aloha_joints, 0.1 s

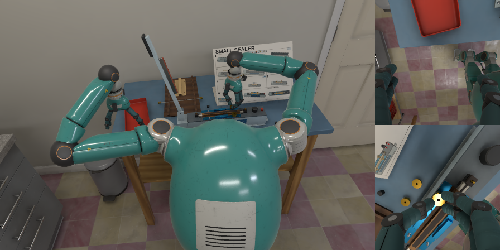R joints 125 54 -66 112 108 -98 -137, 420 -51 97, -1 1 -100, -70 -72 0, 10, tips 0 -13 144, 12 14 146, -12 14 146. L joints 127 147 -55 137 -45 115 -60, 183 404 173, 0 0 -100, 0 -100 0, 126, tips 0 75 145, 12 -74 147, -12 -74 147. Torso joints 355. Base. Camera -554 28 826, 74 11 -66, 8 -99 -8
[2.222, 2.558, -0.965, 2.389, -0.789, 2.012, -1.048, 1.00, 0.000, 0.075, 0.145, 0.012, -0.074, 0.147, -0.012, -0.074, 0.147, 2.184, 0.934, -1.146, 1.949, 1.886, -1.715, -2.392, 0.08, 0.000, -0.013, 0.144, 0.012, 0.014, 0.146, -0.012, 0.014, 0.146, 0.355, 0.000, 0.000, 0.000]

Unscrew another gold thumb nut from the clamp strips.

[2.222, 2.557, -0.962, 2.387, -0.787, 2.014, -1.047, 1.00, 0.000, 0.075, 0.145, 0.012, -0.074, 0.147, -0.012, -0.074, 0.147, 2.210, 0.950, -1.178, 1.949, 1.905, -1.689, -1.888, 0.19, 0.000, -0.021, 0.145, 0.012, 0.020, 0.147, -0.012, 0.020, 0.147, 0.355, 0.000, 0.000, 0.000]
